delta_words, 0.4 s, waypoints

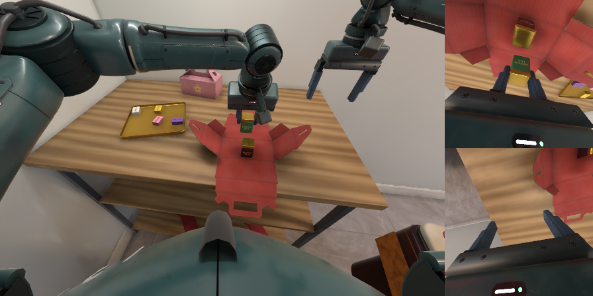R 294 214 405, 1 100 0, -99 1 13, 98. L 73 280 385, 3 94 35, -100 0 9, 37. Base. Head -1 46. Camera 1177, 0 72 69, 100 0 0

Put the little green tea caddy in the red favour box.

R right 0 L right 8 down 53 near 5 cw 2 close 2 B500500500
